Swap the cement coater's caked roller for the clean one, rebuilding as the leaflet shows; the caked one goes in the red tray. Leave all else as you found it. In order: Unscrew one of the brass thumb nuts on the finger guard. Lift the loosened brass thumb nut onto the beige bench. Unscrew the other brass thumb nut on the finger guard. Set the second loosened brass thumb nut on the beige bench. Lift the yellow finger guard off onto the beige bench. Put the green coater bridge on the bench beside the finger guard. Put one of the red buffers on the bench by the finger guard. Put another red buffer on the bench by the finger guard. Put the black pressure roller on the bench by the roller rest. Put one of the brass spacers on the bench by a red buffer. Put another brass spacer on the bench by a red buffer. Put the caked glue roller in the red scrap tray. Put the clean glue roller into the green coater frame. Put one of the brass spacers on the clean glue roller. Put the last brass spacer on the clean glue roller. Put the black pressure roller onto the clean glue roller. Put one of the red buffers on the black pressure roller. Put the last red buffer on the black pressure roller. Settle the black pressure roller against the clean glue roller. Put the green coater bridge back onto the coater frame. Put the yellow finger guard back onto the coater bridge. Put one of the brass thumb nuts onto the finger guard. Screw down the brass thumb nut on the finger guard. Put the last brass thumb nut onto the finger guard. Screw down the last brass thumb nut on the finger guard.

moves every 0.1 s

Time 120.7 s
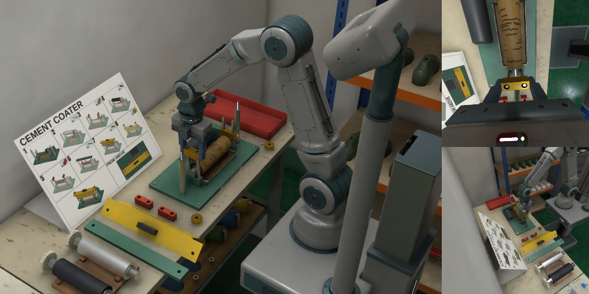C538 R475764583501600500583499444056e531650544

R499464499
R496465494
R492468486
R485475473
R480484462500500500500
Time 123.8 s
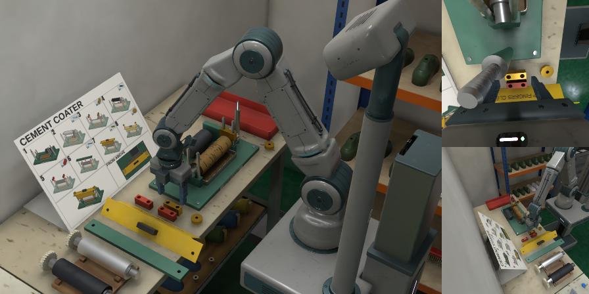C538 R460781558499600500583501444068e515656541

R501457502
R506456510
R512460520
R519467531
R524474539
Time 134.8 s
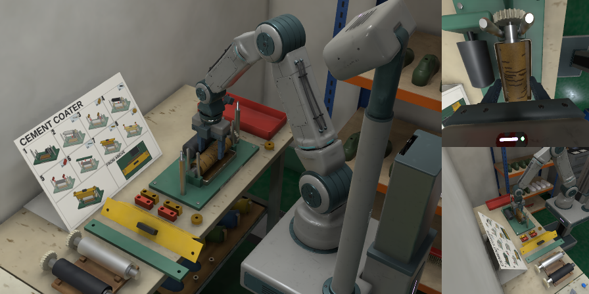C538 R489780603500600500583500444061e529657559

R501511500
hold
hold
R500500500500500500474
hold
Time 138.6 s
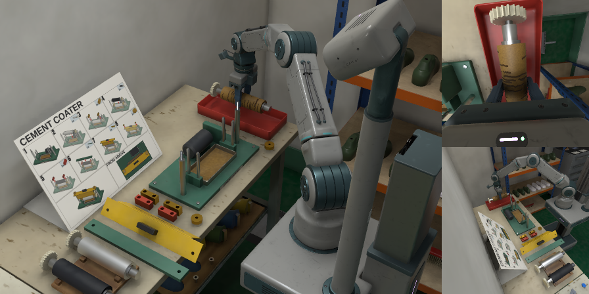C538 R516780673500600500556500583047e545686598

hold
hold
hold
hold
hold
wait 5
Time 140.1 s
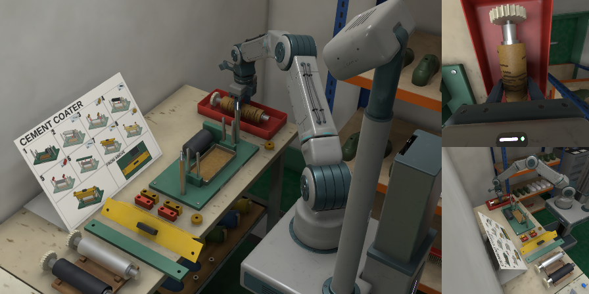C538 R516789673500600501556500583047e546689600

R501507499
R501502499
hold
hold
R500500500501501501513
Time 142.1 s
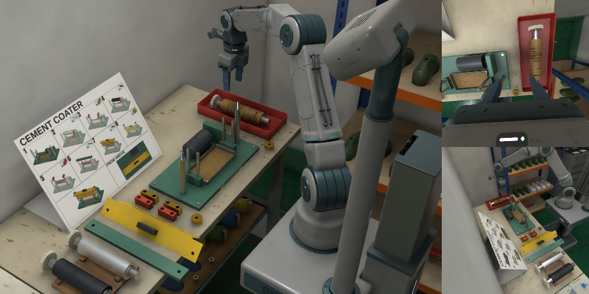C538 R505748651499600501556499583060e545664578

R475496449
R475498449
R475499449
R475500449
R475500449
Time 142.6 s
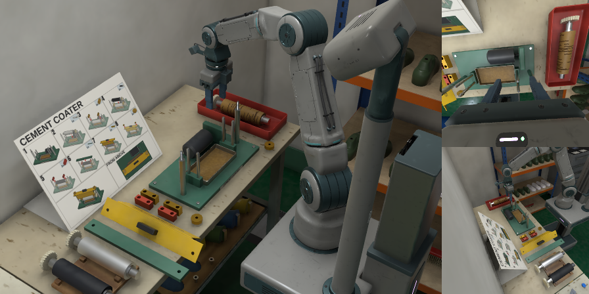C538 R491748625499600501556499583060e542654562

R475500449
R475500449
R474500449
R475500449e497494483
R475500449
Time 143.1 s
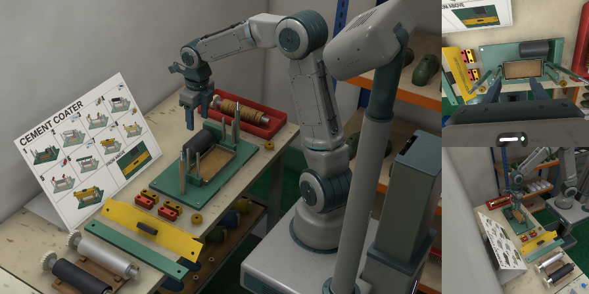C538 R479748601499600501556500583060e540649550

R475500450
R475500449
R475500449
R475500449
R475500449
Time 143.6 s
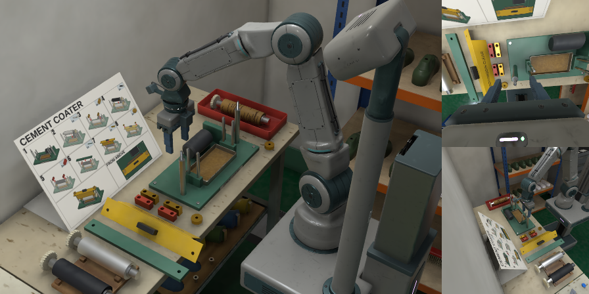C538 R463748571499600501557500582060e537648542

R475500450
R475500450
R475501449
R475501449
R474501449
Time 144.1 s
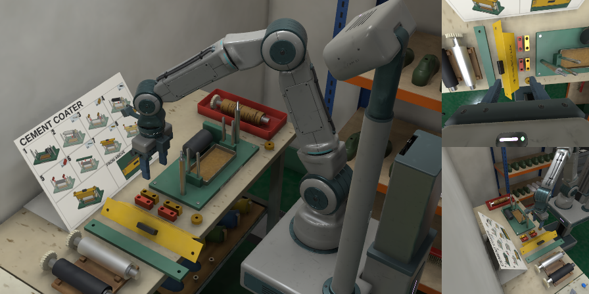C538 R449748545499600501557500582060e529649537

R474503450
R475504450
R475506450e473512495
R475509449
R475513451499500500500
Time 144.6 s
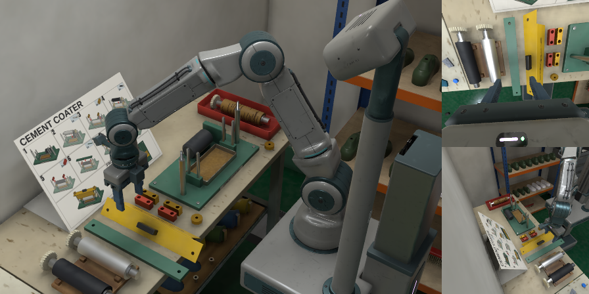C538 R435752519499600501556500583060e515655534

R477517452
R480523458
R483530467
R489537480
R495540491
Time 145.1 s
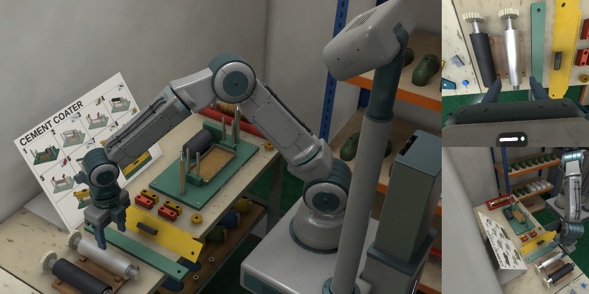C538 R426765502500600501556500583060e500664528

R499534498
R500524501
R500512500
hold
hold
hold
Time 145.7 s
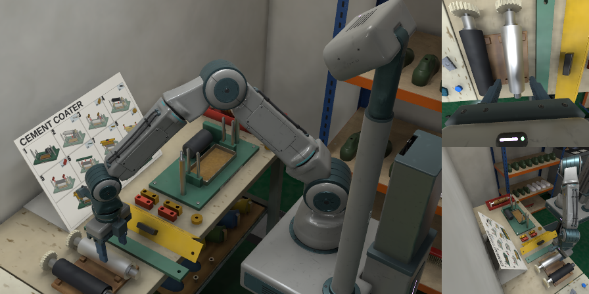C538 R426776501499600501556500583060e495668527

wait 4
R500501500
R500501501
hold
hold
hold
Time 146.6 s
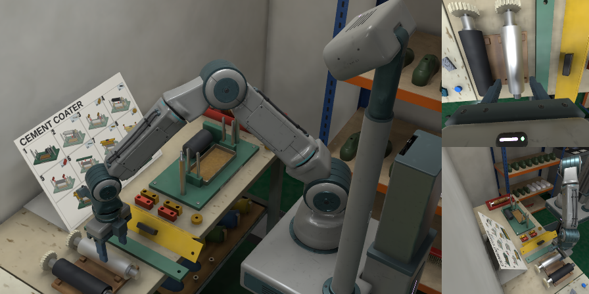C538 R426776502499600501556500583060e495669527

R492506506
R483514511500500499500
R481522512
R486526509
R493524505
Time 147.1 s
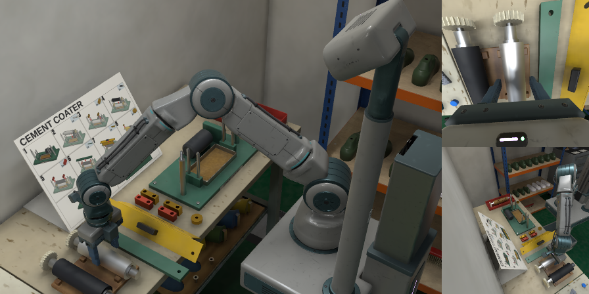C538 R419786506500600501556499583060e488676529

R497519502
R500511500
hold
R501500500499500500500
hold
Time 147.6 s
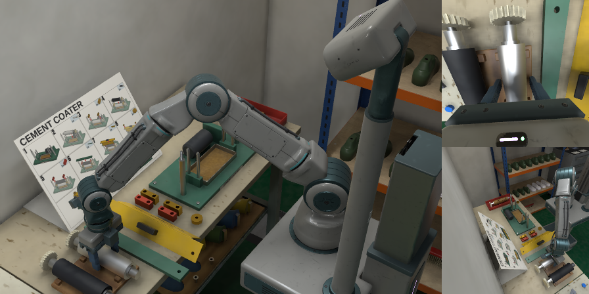C538 R419790506500600500556500583060e486679529

R500500500500500500474
hold
hold
hold
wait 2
R500486500
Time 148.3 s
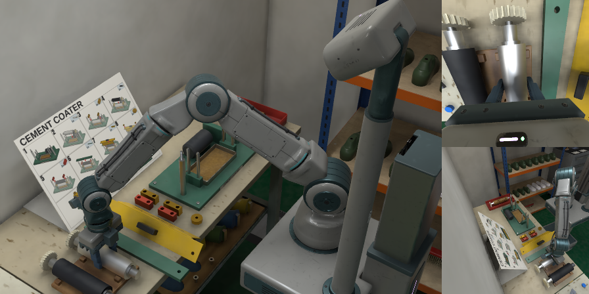C538 R419790506501600500556500583047e486679529

R500471501e511488505
R500454501
R503445504500501500500
R508445512500505500500
R515451522500510501500
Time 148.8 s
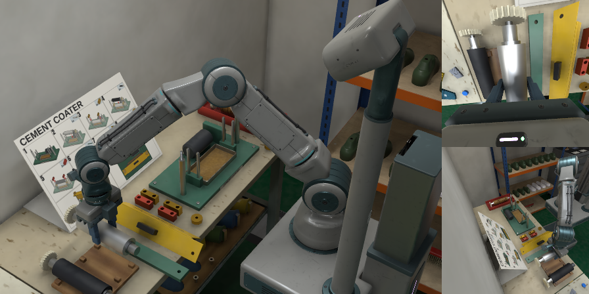C538 R421767510500600500560500580047e495669531

R522461532500514501500
R526468538500517500500
R529475542500519499500
R530480544501520500500
R531484545501521500500
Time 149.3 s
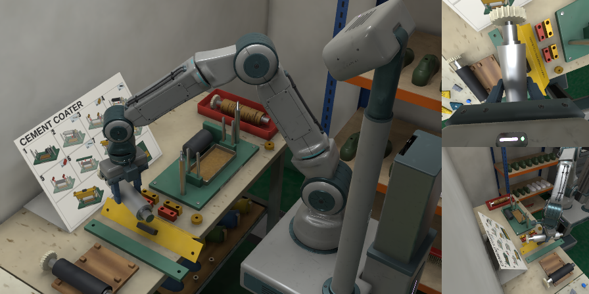C538 R436753530500600500583500556047e513656534

R531485545500521500500
R531487546500520499500
R531488546500520500500
R531488545500521500500
R532487545501521500500
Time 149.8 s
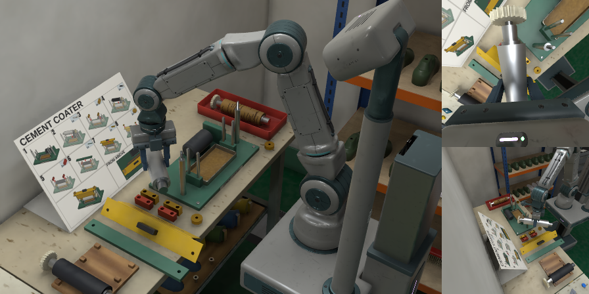C538 R453748554500600499598500520047e528649535

R532488546501520499500
R531489545500521499500
R531490546500521500500
R532491546501521500500
R532492545501520500500
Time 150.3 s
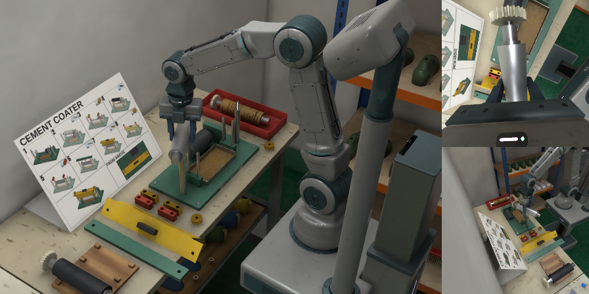C538 R470743577500600500598500482047e537646536

R531494545500521500500
R531499546500521500500
R531504545500520500500
R528511539500518500500e501503517
R522516532501515500500e499504518
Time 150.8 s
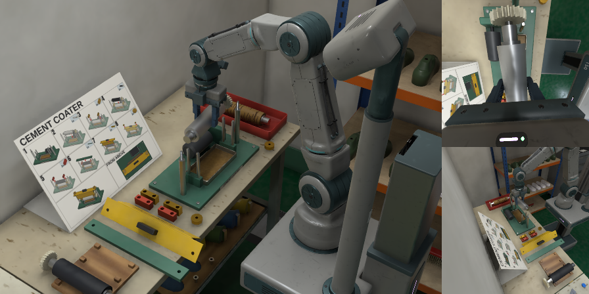C538 R486747600500600499586500449047e540647542

R514519520501509499500
R506517509
R501509501500501500500
hold
hold
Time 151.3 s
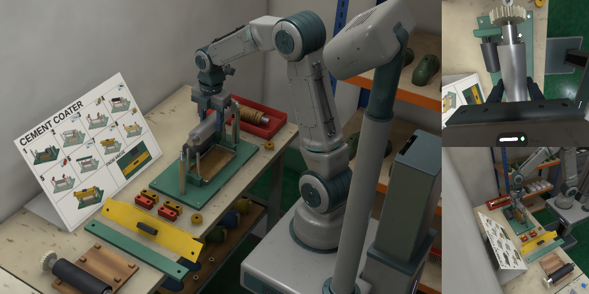C538 R489753603500600500582499443047e538649547

R500497500
hold
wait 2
R501506499
R501514499
R501519499
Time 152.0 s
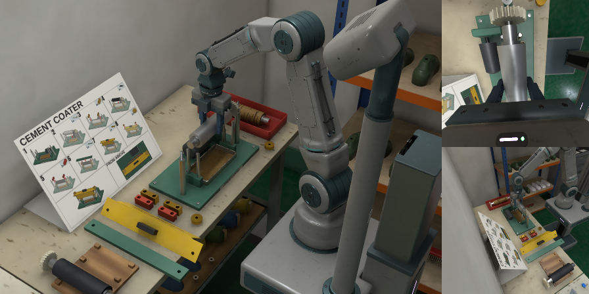C538 R489757603500600500583500444047e537649548

R500520500
R501523500
R501526499
R500527500
R500527500
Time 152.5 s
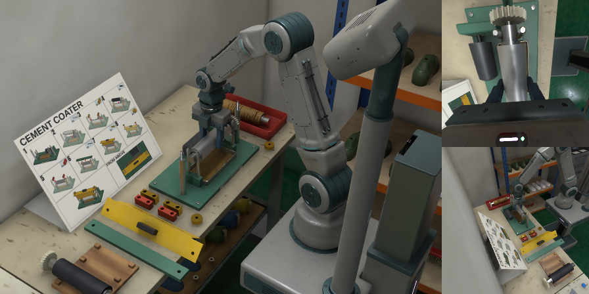C538 R489769603500600500583499444047e532653554

R500526500
R500524499
R500517499
R500511500
R501504500
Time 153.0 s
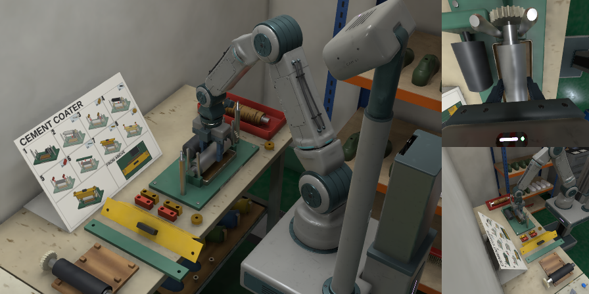C538 R489782603500600499583500444048e528658560

hold
hold
R501503500501500500513
R500502500
hold
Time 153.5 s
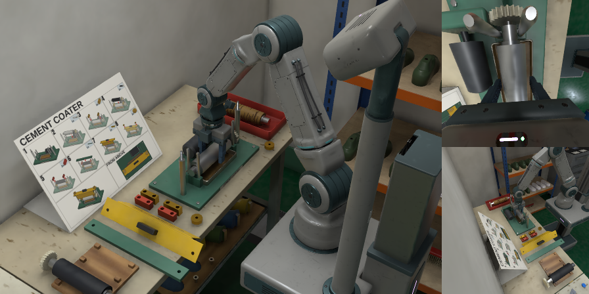C538 R489783603499600500583500444060e528658560

R500497500
R501487500
R500475499
R498463496
R495457492500500499500
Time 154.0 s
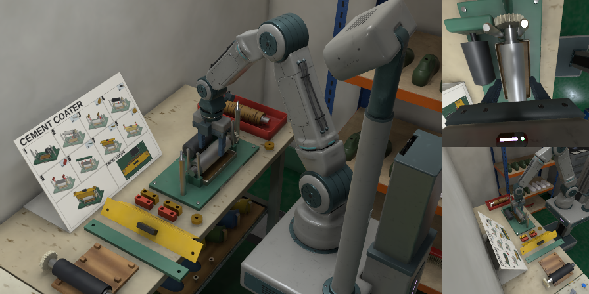C538 R489774603500600500583500444060e531654555

R489458481
R483465470
R477476460
R474484456500500500507
R472492454
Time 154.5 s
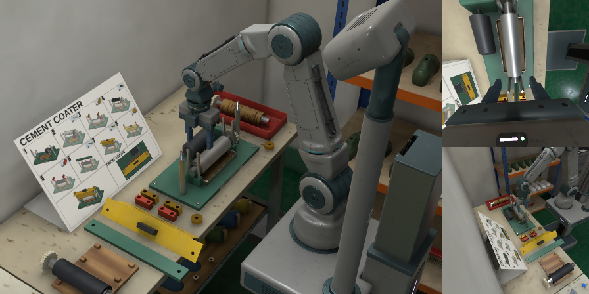C538 R479758587500600500583500444063e535648541

R472497453
R472504453
R473510454
R477520460
R481530468e478509504
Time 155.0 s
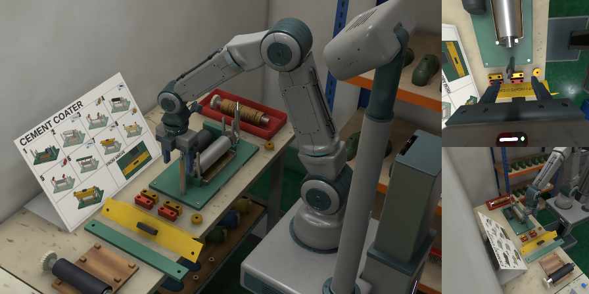C538 R465760565500600501583500444067e529649536

R487539479
R494542489
R498536496
R500525499
R500512500
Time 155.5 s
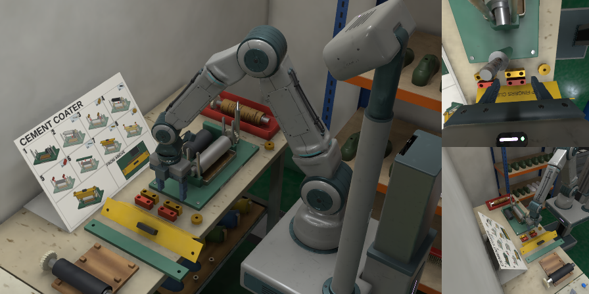C538 R460780557500600500583500444067e517655540

R500504500
hold
hold
hold
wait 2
R500509501
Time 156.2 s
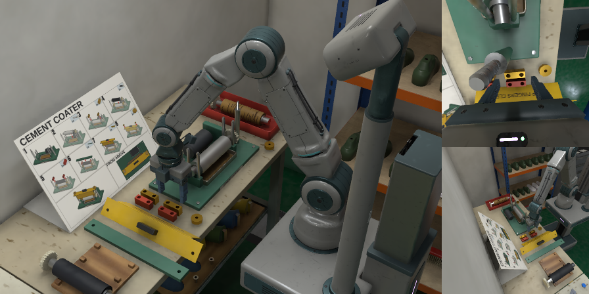C538 R460781557500600500583500444067e516656541

R499518502
R499525501500499500500
R499526501
R500522500
R500516500
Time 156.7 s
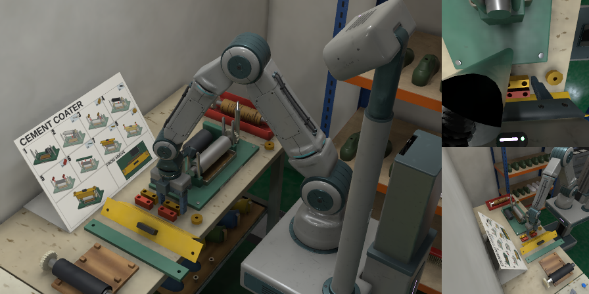C538 R460793558500600500583500444067e509661544

R500508500
hold
hold
R500499500500500501483
hold
hold
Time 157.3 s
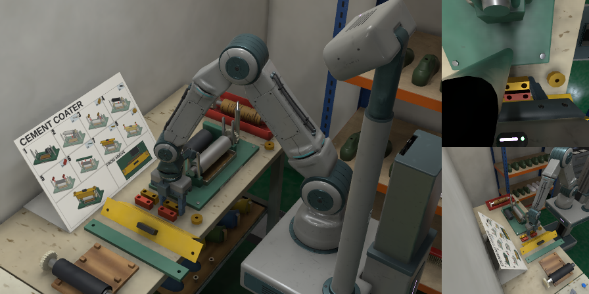C538 R460794558499600501583501444056e508662544

hold
hold
R501500500500500500494
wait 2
R500500500
R500498500
R500489500
R500478500
R500470500
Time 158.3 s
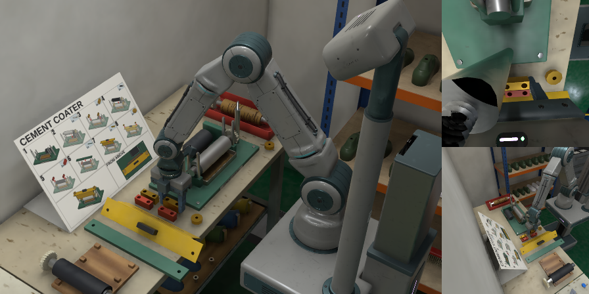C538 R460790558499600501583501444056e510660543

R500466500
R500462500
R500458500
R500452501
R501449501
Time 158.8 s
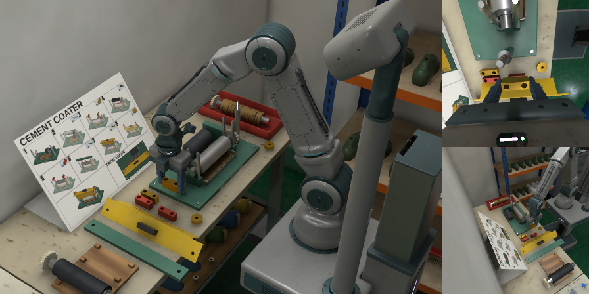C538 R460769558499600500583501444056e523651537

R503448505
R507452512500500499500
R512461522
R517472531
R521486539
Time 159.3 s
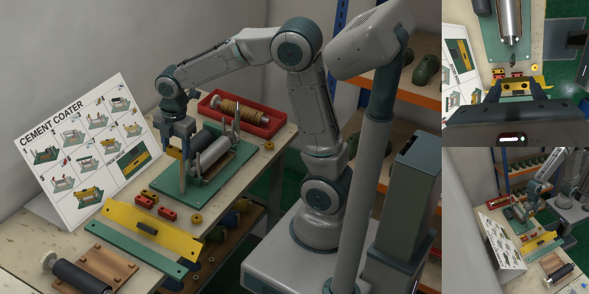C538 R465747566500600500583500444056e536646533

R523497542
R521509538
R516517529
R509520517
R504518507e495504511
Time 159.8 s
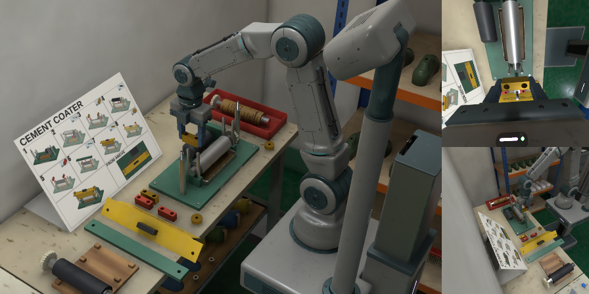C538 R475750582500600500583500444056e536647538

R502511502
R501504501500501500500
hold
hold
hold
hold
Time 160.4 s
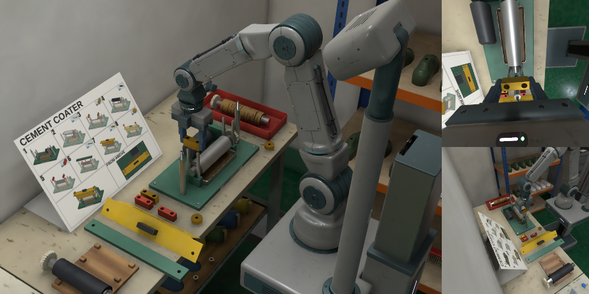C538 R475755583500600500583500444056e535648540

hold
R500505499
R500511499
R500513499
R500514499
R500519500
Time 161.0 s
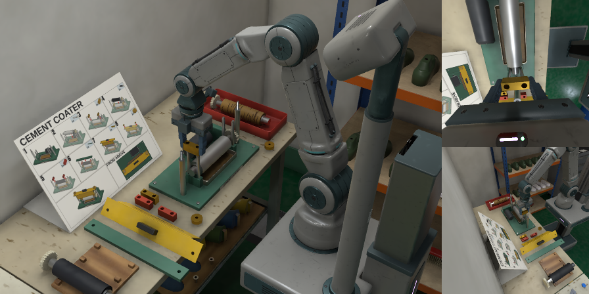C538 R475760583500600500583500444056e533649542

R499526500
R500530499
R500530499
R500523499
R500515499
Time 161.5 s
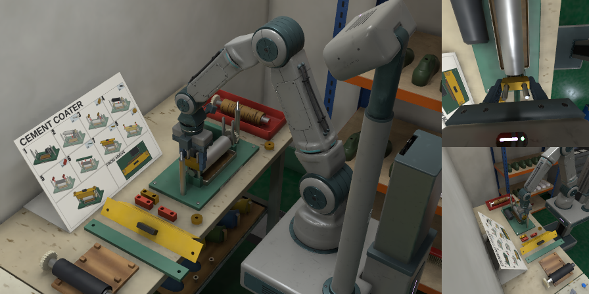C538 R475774583500600500583500444056e526653547

R500507499
hold
hold
R500502499
R500499499
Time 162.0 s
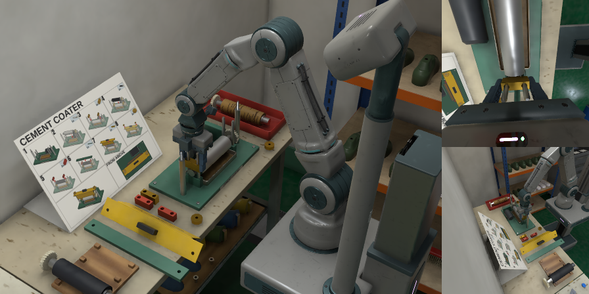C538 R475775583500600500583500444056e526653547

R500501499
R500504499
R500505499
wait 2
R499502498
R499499498
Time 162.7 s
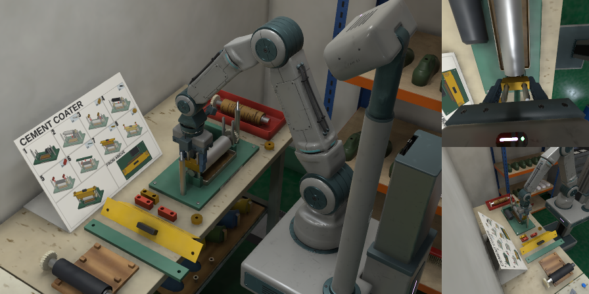C538 R475775583500600500583500444056e526653547

R499501498
R499504498
R499505498
hold
hold
R499502498
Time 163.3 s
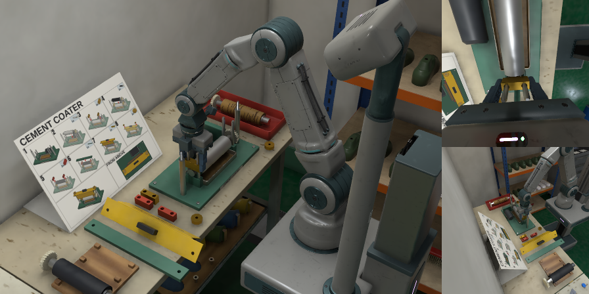C538 R475775583500600501583500444056e526653547

R499499498
R499501498
R499504498
R499505498
R499505498499500500500
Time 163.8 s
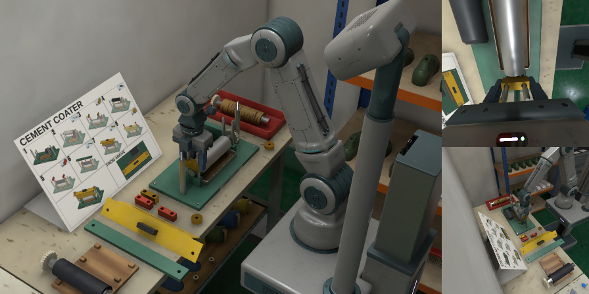C538 R475775583500600501583500444056e526653547

hold
hold
R499505498500500500512
hold
R499502499
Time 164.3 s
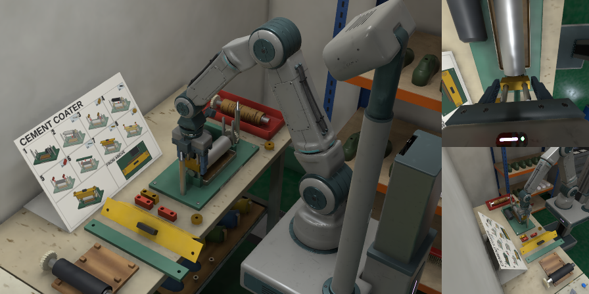C538 R475776582500600500583500444068e525654548

R500496500
R500487500
R500478500
R501471500
R501468500
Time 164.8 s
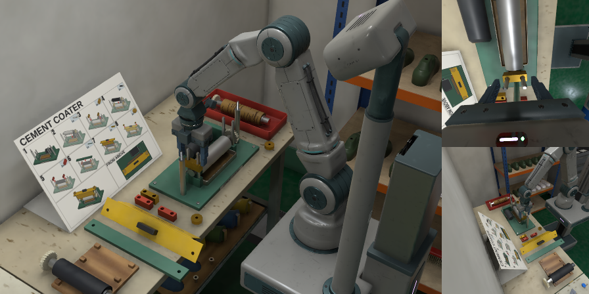C538 R475768582500600500583500444068e529651544

R499466500
R497465499
R491467496
R482471492
R468480487
